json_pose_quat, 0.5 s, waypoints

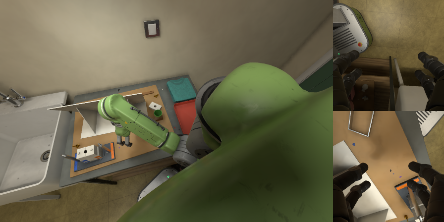R 379 -70 139, 3 2 -100, -59 81 0, 68, tips 18 -42 146, 18 42 147, -18 42 146, -18 -43 146. L 144 435 50, 0 0 -100, 42 91 0, 101, tips 18 58 147, 18 -58 147, -18 -58 147, -18 59 147. Base. Camera 82 -47 730, 39 -37 -84, -68 -73 0
{"right": {"position": [0.379, -0.070, 0.139], "rotation": [0.016, -0.312, 0.950, 0.007], "gripper": 0.068, "thumb": [0.018, -0.042, 0.146], "index": [0.018, 0.042, 0.147], "middle": [-0.018, 0.042, 0.146], "ring": [-0.018, -0.043, 0.146]}, "left": {"position": [0.144, 0.435, 0.050], "rotation": [0.001, -0.213, -0.977, 0.001], "gripper": 0.101, "thumb": [0.018, 0.058, 0.147], "index": [0.018, -0.058, 0.147], "middle": [-0.018, -0.058, 0.147], "ring": [-0.018, 0.059, 0.147]}, "base": [0.000, 0.000, 0.000]}

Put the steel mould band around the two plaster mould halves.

{"right": {"position": [0.333, -0.185, 0.091], "rotation": [0.001, -0.154, 0.988, -0.001], "gripper": 0.069, "index": [0.018, 0.043, 0.147], "middle": [-0.018, 0.043, 0.146]}, "left": {"position": [0.143, 0.434, 0.050], "index": [0.018, -0.059, 0.147], "ring": [-0.018, 0.058, 0.147]}}
